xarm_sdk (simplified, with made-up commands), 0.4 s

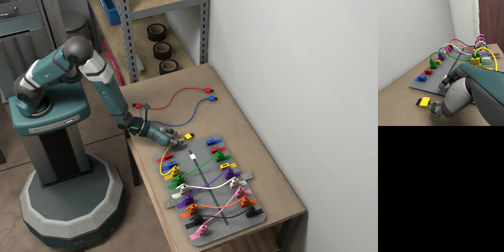R 363 504 40, -11 83 -55, 99 13 -1, 24, tips 15 20 124, 15 74 125, 6 44 74. Base. Camera 1417 119 1434, -60 25 -76, 38 92 0
arm.set_servo_cartesian([363.1, 504.2, 40.2, -179.4, -56.9, 96.7])
arm.set_gripper_position(214)
arm.move_thumb(14.5, 19.8, 124.0)
arm.move_index(15.0, 74.3, 125.4)
arm.move_middle(6.4, 43.6, 74.0)
base.move(0.0, 0.0, 0.0)

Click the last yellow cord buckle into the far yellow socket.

arm.set_servo_cartesian([362.0, 510.5, 34.9, -180.3, -56.7, 97.9])
arm.set_gripper_position(217)
arm.move_thumb(14.3, 19.1, 124.4)
arm.move_index(14.9, 74.1, 125.4)
arm.move_middle(6.4, 43.7, 74.2)
base.move(-0.1, 0.0, 0.0)
